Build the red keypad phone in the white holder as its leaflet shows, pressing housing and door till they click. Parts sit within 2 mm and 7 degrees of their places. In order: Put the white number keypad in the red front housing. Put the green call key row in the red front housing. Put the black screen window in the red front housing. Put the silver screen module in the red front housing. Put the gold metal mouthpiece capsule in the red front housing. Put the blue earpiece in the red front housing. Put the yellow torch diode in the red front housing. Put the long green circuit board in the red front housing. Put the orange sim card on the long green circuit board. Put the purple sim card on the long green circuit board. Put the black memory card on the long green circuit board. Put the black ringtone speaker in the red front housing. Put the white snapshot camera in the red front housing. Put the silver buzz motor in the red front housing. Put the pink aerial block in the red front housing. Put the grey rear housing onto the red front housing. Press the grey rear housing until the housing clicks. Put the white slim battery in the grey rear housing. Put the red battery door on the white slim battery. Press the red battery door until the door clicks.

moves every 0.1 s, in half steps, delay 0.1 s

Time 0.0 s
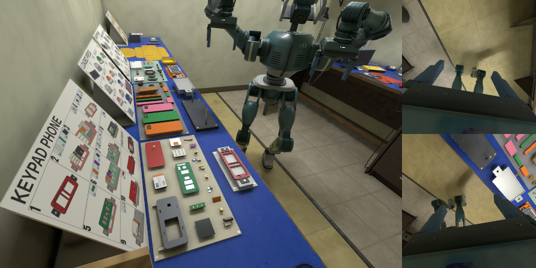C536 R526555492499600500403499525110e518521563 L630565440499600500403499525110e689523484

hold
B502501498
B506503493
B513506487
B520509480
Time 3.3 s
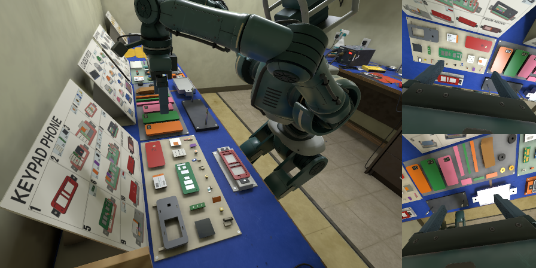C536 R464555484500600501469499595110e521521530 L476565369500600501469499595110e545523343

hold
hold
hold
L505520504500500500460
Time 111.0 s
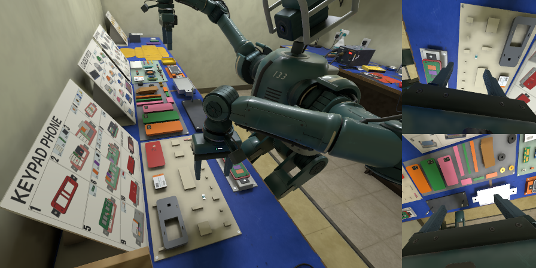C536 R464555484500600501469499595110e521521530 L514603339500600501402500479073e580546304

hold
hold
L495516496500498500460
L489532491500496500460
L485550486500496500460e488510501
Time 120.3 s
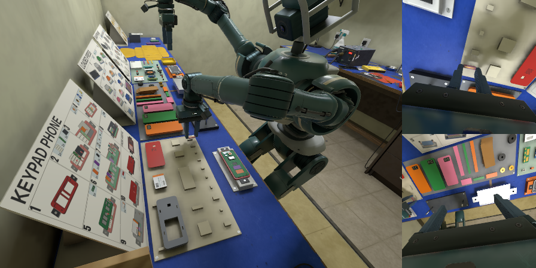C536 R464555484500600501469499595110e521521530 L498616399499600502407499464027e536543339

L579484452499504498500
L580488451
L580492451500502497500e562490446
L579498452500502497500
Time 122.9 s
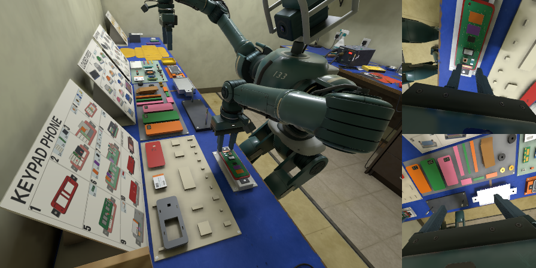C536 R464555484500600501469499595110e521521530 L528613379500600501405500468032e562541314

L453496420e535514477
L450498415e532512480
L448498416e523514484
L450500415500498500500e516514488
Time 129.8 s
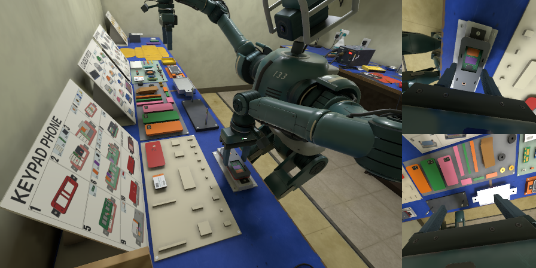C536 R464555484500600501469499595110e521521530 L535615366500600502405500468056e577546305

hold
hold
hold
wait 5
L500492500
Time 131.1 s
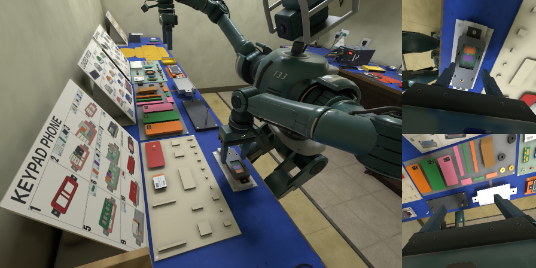C536 R464555484500600501469499595110e521521530 L532612365499600502405500468060e577545305

L457506484500500500460
L474506491500500500460
hold
hold
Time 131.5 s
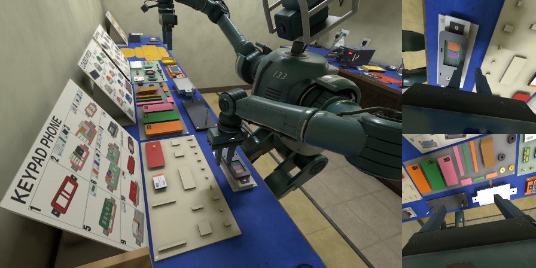C536 R464555484500600501469499595110e521521530 L525613363500600502405500468028e573546306

L500500500
hold
hold
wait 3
L500510500
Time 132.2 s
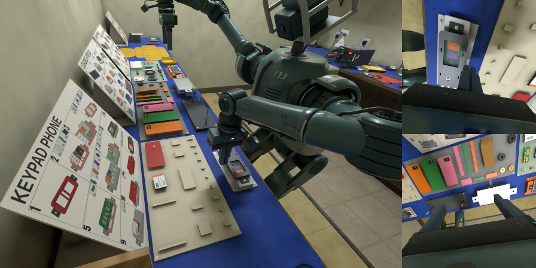C536 R464555484500600501469499595110e521521530 L525613363500600502405500468003e573546306

L500518500
L500516500
L500508500
L500504500
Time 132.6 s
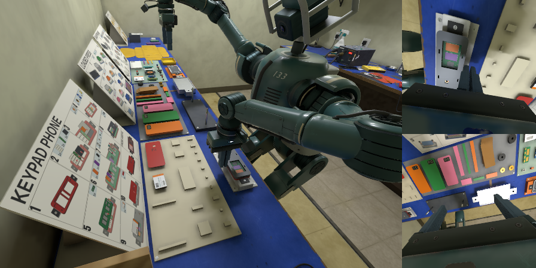C536 R464555484500600501469499595110e521521530 L524616363500600502405500468003e572547306

hold
L501500502
hold
L503500500
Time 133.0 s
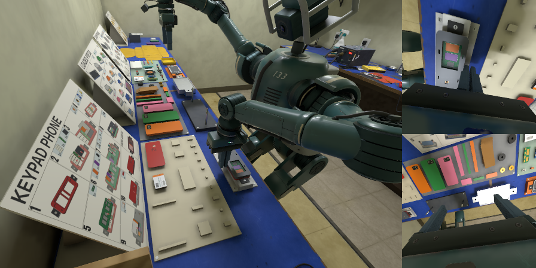C536 R464555484500600501469499595110e521521530 L525616363500600502405500468003e572547306

L503500500
L503500500
L501498502
L500486500e502488503
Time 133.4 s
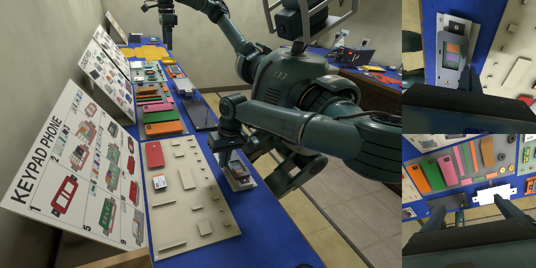C536 R464555484500600501469499595110e521521530 L525616363499600502405500468003e573547306

L503476500500502500540
L518478505500502500540
L536486509500500500540
L546492509500500500536
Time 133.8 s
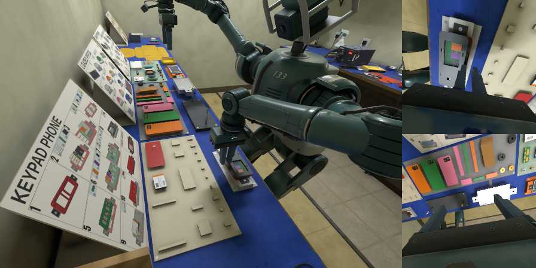C536 R464555484500600501469499595110e521521530 L528613364499600502405500469018e574545306

L543500509500500500500
L526502506
hold
hold
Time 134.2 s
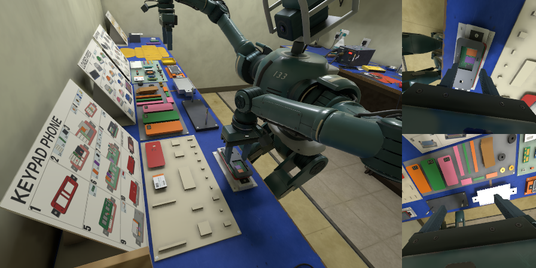C536 R464555484500600501469499595110e521521530 L535612365499600502405499468050e579546305

hold
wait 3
L500490500500500500460
L504484502500500500460
L521490509500500500461
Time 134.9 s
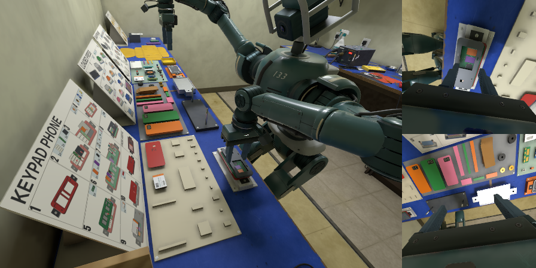C536 R464555484500600501469499595110e521521530 L535611365499600502405500468045e579545305

L543502519e512494499
L548512523
L530512515
L512506506
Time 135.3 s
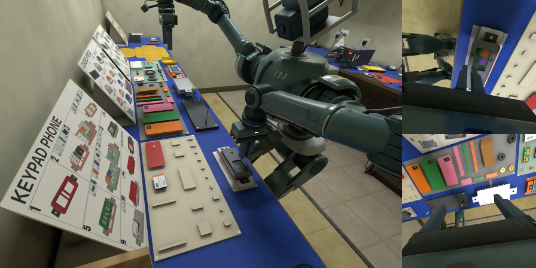C536 R464555484500600501469499595110e521521530 L543612369499600502405500468005e581544304

L503502500
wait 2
R500502500 L500498500
R500510500e500510500 Le501502502
R500520500e500520500 Le504510502
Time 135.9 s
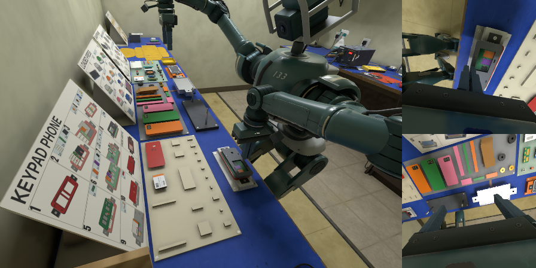C536 R464555484500600501469499595110e521522530 L544612369499600502405500468003e581545304

R500526500e500528500 Le507516503
R500530500e500532500 Le507520503
R500534500e502534499 Le507522503
R500534500e502534499 Le508522504
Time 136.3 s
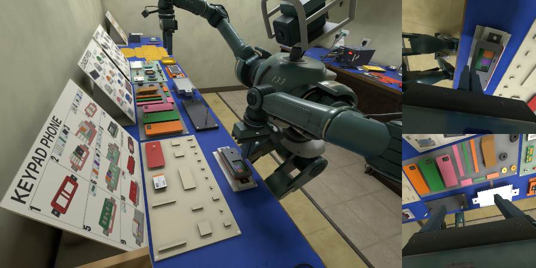C536 R464560484500600501469499595110e520527530 L544612369499600502405500468003e582548305

R500528500e502530499 Le505520504
R500520500e500522500 L500500500e502514503
R500512500e500514500 Le501508502
hold
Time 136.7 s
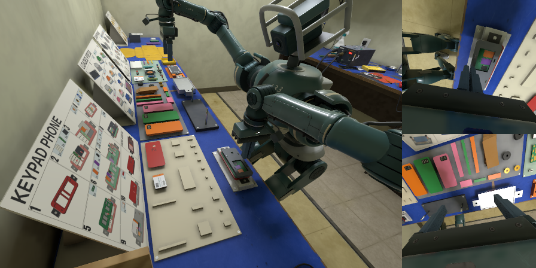C536 R464566484500600501469499595110e521533530 L544612369499600502405500468003e584552305

hold
hold
hold
L511506505499498498500
L520508508
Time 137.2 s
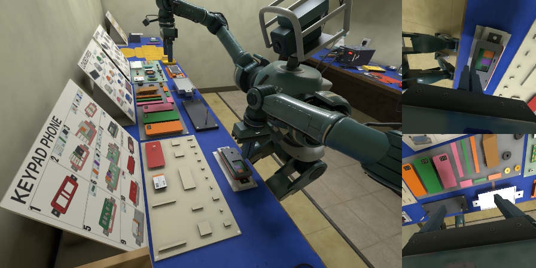C536 R464567484500600501469499595110e520534530 L544612369499600502405500468003e584552305

L515506507
hold
hold
hold
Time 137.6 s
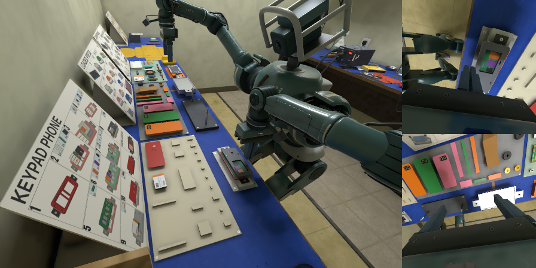C536 R464567484500600501469499595110e520534530 L546613370500600501405500467003e584552305

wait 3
L500510500
L499518498502502499500
L499516498
L499510498
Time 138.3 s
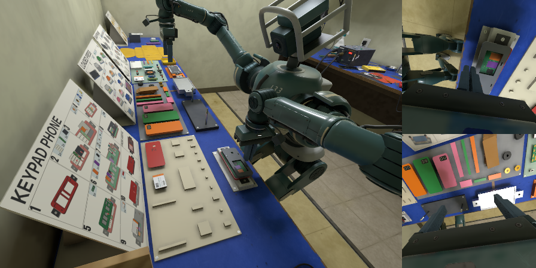C536 R464567484500600501469499595110e520534530 L546615370500600502405501468003e583553305

L500504500
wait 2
L497502500
L496502498
L493500497
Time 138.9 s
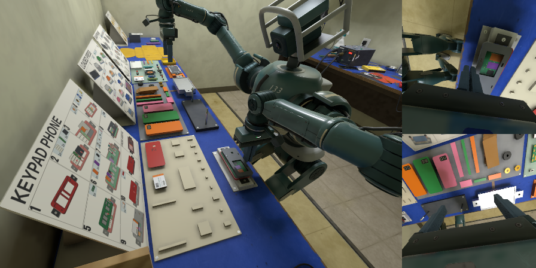C536 R464567484500600501469499595110e520534530 L546616370500600502405501468003e583554305

L493500497
L493500497
L494500499
L494500499
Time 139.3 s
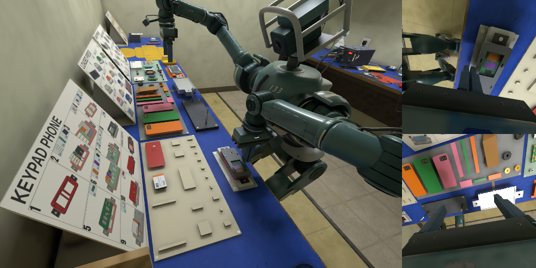C536 R464567484500600501469499595110e520534530 L545616369500600502405501468003e583554305

hold
L499498498
L502488499
L500478500501500502540
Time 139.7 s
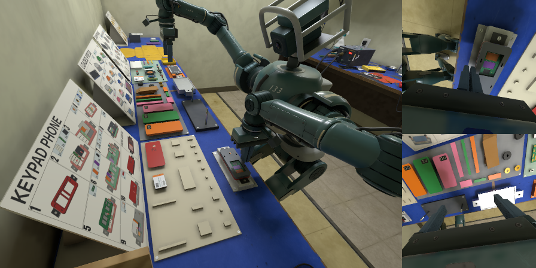C536 R464567484500600501469499595110e520534530 L544616369501600502405501468003e582554305

L484478492501500502540
L464484484498500501540
L457494481499500498533
L460500482500500500500e489494505
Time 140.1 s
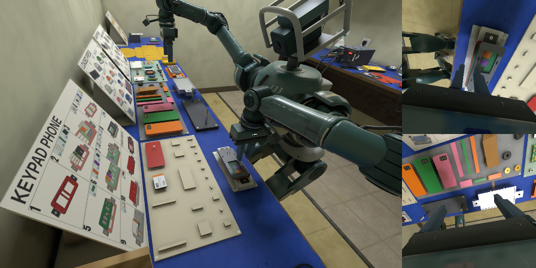C536 R464567484500600501469499595110e521534530 L541612367500600502405501468026e583554305

L476502487e495496503
hold
hold
L500500500
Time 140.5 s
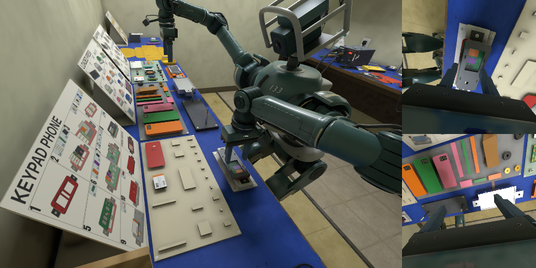C536 R464567484500600501469499595110e520534530 L535612365500600502405501468050e581553306

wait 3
L500490500500500500460
L496482501500500500460
L477490495500500500460
L455504488500500500465
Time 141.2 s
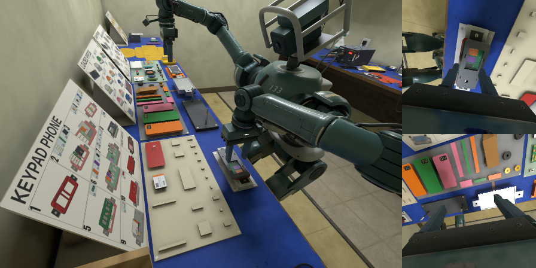C536 R464567484500600501469499595110e520534530 L535610365500600502405500468041e581553306

L445516485
L448522485
L468516493498498501500
L489504498
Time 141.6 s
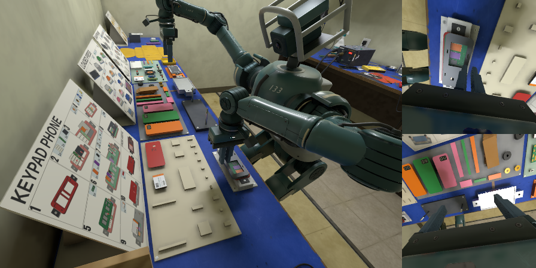C536 R464567484500600501469499595110e521534530 L524613362500600502405501468005e575554307

hold
hold
hold
hold
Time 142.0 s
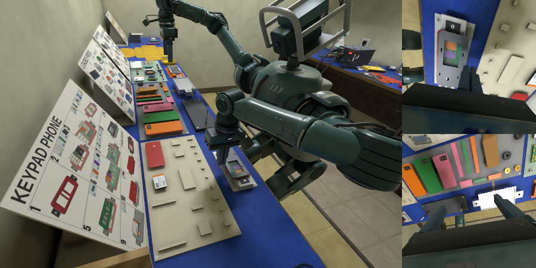C536 R464567484500600501469499595110e521534530 L523613362500600501405500467003e574554308

L500510500
L500518500500502500500
L500516500
L500510500
hold
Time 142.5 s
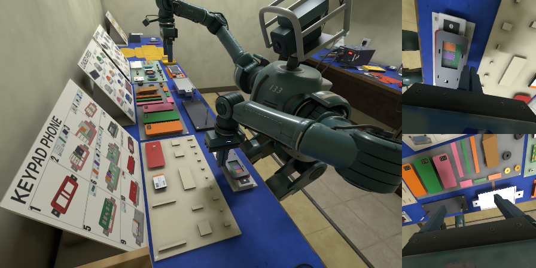C536 R464567484500600501469499595110e520534530 L523616362500600501405500468003e574555307

L500502500
L503500500
L504500502e503496500
L504500502e504492502
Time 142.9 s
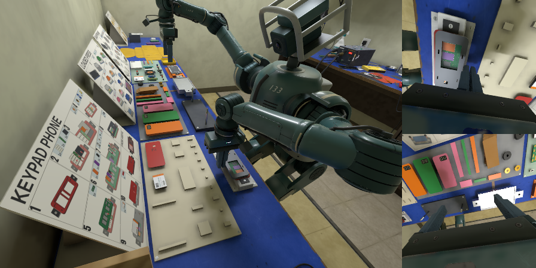C536 R464567484500600501469499595110e520534530 L523617362500600501405500468003e574555307

L507500503
L507500503
L506500501
L504500502
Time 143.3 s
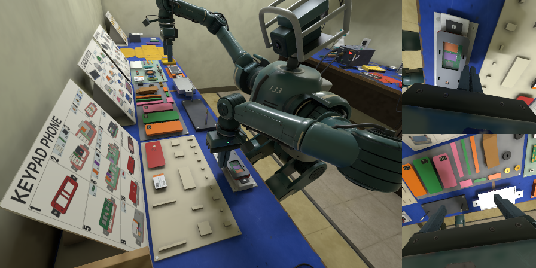C536 R464567484500600501469499595110e520534530 L524617363500600501405500468003e574554307

L504500502
L503500500
L502498499
L500486500
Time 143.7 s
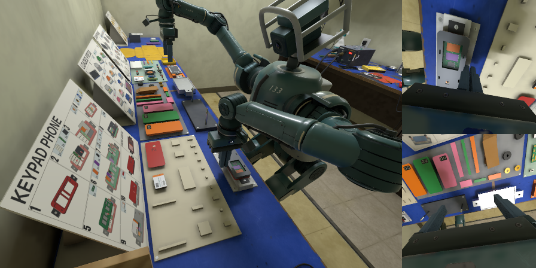C536 R464567484500600501469499595110e521534530 L525617363500600501405500468003e575554307

L501476502500500500540
L518478505500500500540
L539486510502500499540
L544494510500500500533
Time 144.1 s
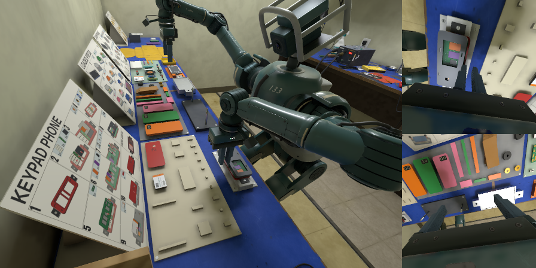C536 R464568484500600501469499595110e520534530 L526613363500600501405500468017e576553307

L541500510
L526502506
hold
hold
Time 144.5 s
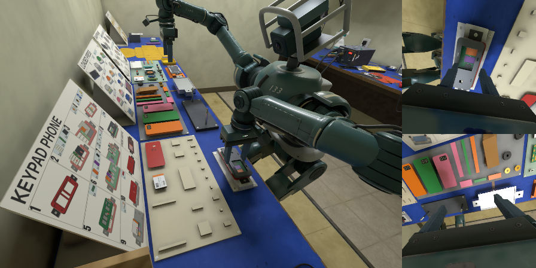C536 R464567484500600501469499595110e520534530 L534612365499600501405500468049e581554306

hold
hold
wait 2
L500490500500500500460
L504482502500500500460
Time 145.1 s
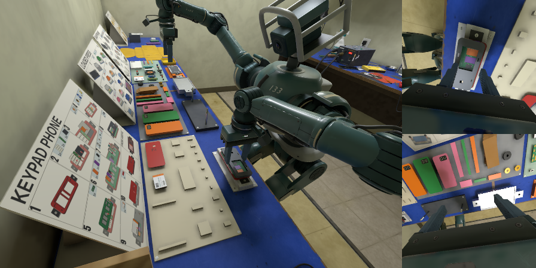C536 R464567484500600501469499595110e520534530 L535612365500600501405500468050e581554306

L522488511500500500460
L543502519500498500467e516494498
L551514523e515496497
L547520521e510500497
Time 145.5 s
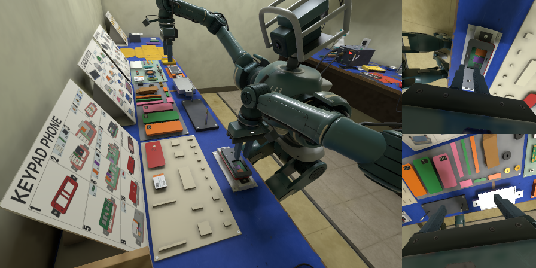C536 R464567484500600501469499595110e520534530 L541611368499600501405500468017e583552306

L529514514
hold
hold
hold
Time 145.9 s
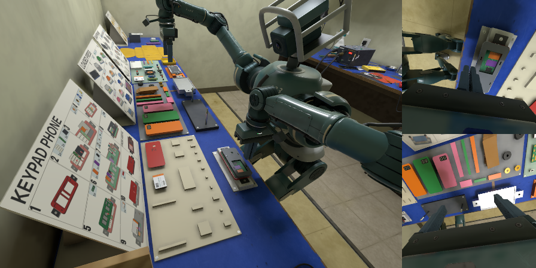C536 R464567484500600501469499595110e520534530 L546613370499600501405500467003e584552305

L500510500
L500518500
L500516500
L499510498
hold
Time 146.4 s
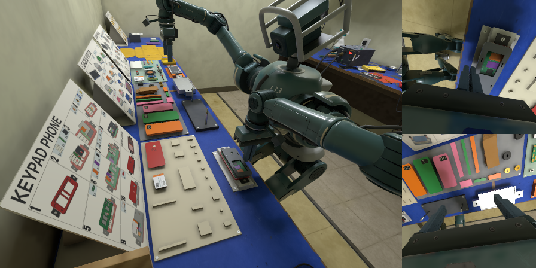C536 R464567484500600501469499595110e520534530 L546616370500600501405500468003e583554305

hold
L497500500
hold
L496500498
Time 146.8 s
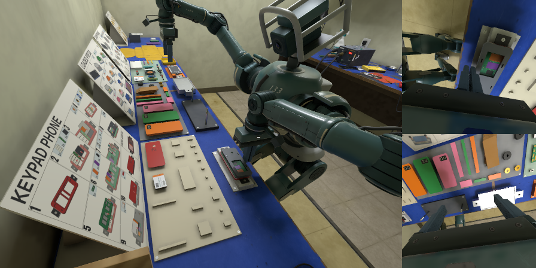C536 R464567484500600501469499595110e521534530 L546616370500600501405500467003e583554305

L494500499
L494500499
L494500499500502500500
L495500496
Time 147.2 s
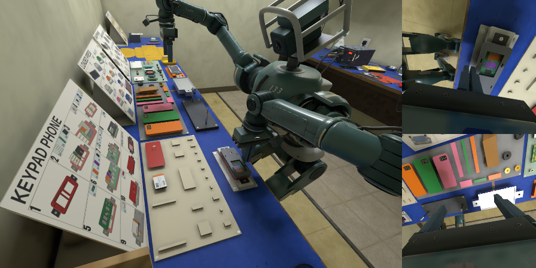C536 R464567484500600501469499595110e521534530 L545616370500600501405500468003e583554305

L496500498
L497500500
L497498500
L500488500
